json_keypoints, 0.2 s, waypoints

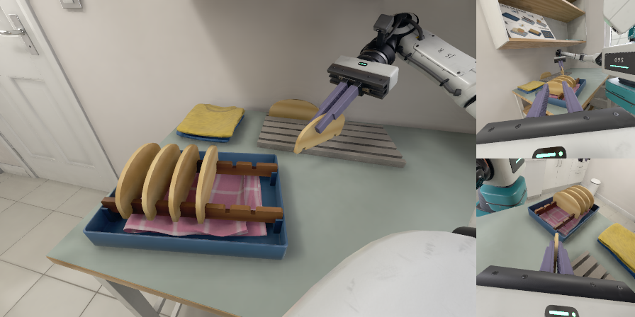R 352 -436 117, 5 77 -64, 100 -5 2, 7. L 492 178 179, -13 -99 -1, -99 13 0, 35. Base. Head -37 38. Camera 139 -52 332, 63 -47 -61, -60 -80 0
{"right": {"points": [345.6, -527.8, 193.2, 338.1, -434.8, 116.5, 365.5, -436.2, 117.0]}, "left": {"points": [508.2, 296.6, 180.2, 465.3, 181.3, 179.5, 519.5, 174.1, 179.3]}, "base": [0.0, 0.0, 0.000], "head": [-0.644, 0.662]}

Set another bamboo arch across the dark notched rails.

{"right": {"points": [340.2, -479.1, 198.5, 324.2, -386.2, 123.5, 344.7, -384.7, 123.7]}, "left": {"points": [508.1, 296.8, 179.7, 465.3, 181.4, 179.3, 519.5, 174.2, 179.1]}}
